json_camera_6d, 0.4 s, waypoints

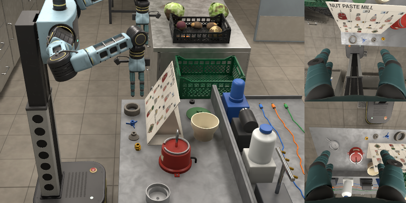R -65 -69 1643, -3 83 55, -8 -55 83, 112, tips 19 -66 131, 19 66 131, -19 66 131, -19 -66 131. L -51 -323 1979, -3 83 55, 8 55 -83, 112, tips 19 66 131, 19 -66 131, -19 -66 131, -19 66 131. Base. Camera 1292, 2 -84 -55
{"right": {"position": [-0.065, -0.069, 1.643], "rotation": [-0.996, 0.023, -0.082, -0.081, -0.551, 0.830], "gripper": 0.112, "thumb": [0.019, -0.066, 0.131], "index": [0.019, 0.066, 0.131], "middle": [-0.019, 0.066, 0.131], "ring": [-0.019, -0.066, 0.131]}, "left": {"position": [-0.051, -0.323, 1.979], "rotation": [0.996, -0.024, 0.082, 0.081, 0.551, -0.831], "gripper": 0.112, "thumb": [0.019, 0.066, 0.131], "index": [0.019, -0.066, 0.131], "middle": [-0.019, -0.066, 0.131], "ring": [-0.019, 0.066, 0.131]}, "base": [0.000, 0.000, 0.000]}

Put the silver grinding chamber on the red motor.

{"right": {"position": [-0.061, -0.074, 1.647], "rotation": [-0.996, 0.020, -0.082, -0.079, -0.547, 0.833], "gripper": 0.112, "thumb": [0.019, -0.066, 0.131], "index": [0.019, 0.066, 0.131], "middle": [-0.019, 0.066, 0.131], "ring": [-0.019, -0.066, 0.131]}, "left": {"position": [-0.048, -0.327, 1.985], "rotation": [0.996, -0.022, 0.083, 0.081, 0.547, -0.833], "gripper": 0.112, "thumb": [0.019, 0.066, 0.131], "index": [0.019, -0.066, 0.131], "middle": [-0.019, -0.066, 0.131], "ring": [-0.019, 0.066, 0.131]}, "base": [0.017, -0.087, 0.127]}
